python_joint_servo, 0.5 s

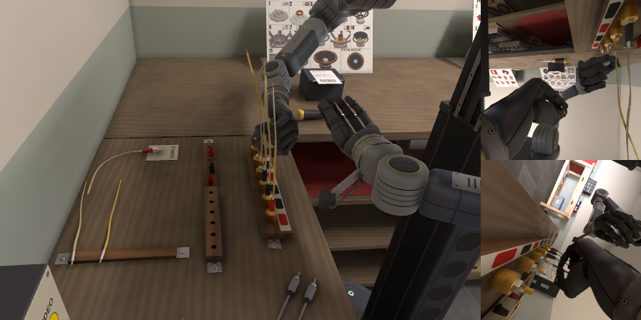R joints 94 65 -137 114 -37 35 -13, 314 -80 87, 73 61 -31, -65 76 -2, 0, tips 18 37 107, 20 51 108, 7 44 67, -10 41 59, -22 40 54. L joints -44 -40 11 126 97 -56 123, 199 -59 196, 34 -82 46, 48 57 66, 0, tips 15 -41 123, 22 -51 126, 4 -50 125, -12 -51 122, -27 -53 109. Torso joints 628. Base. Camera 466 542 493, -14 -82 -56, -99 15 3
right.servo_j([1.646, 1.137, -2.399, 1.998, -0.639, 0.615, -0.229])
right.gripper.move(0.000)
right.move_thumb(0.018, 0.037, 0.107)
right.move_index(0.020, 0.051, 0.108)
right.move_middle(0.007, 0.044, 0.067)
right.move_ring(-0.010, 0.041, 0.059)
right.move_little(-0.022, 0.040, 0.054)
left.servo_j([-0.766, -0.699, 0.185, 2.207, 1.690, -0.973, 2.153])
left.gripper.move(0.000)
left.move_thumb(0.015, -0.041, 0.123)
left.move_index(0.022, -0.051, 0.126)
left.move_middle(0.004, -0.050, 0.125)
left.move_ring(-0.012, -0.051, 0.122)
left.move_little(-0.027, -0.053, 0.109)
torso.move(0.628)
base.move(0.000, 0.000, 0.000)

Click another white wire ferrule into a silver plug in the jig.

right.servo_j([1.742, 1.036, -2.442, 1.911, -0.595, 0.734, -0.435])
right.move_thumb(0.018, 0.040, 0.105)
right.move_index(0.020, 0.048, 0.106)
right.move_middle(0.007, 0.044, 0.068)
right.move_ring(-0.010, 0.042, 0.059)
right.move_little(-0.021, 0.041, 0.053)
left.servo_j([-0.766, -0.699, 0.185, 2.208, 1.690, -0.974, 2.155])
left.move_thumb(0.015, -0.044, 0.123)
left.move_index(0.021, -0.048, 0.125)
left.move_middle(0.005, -0.049, 0.124)
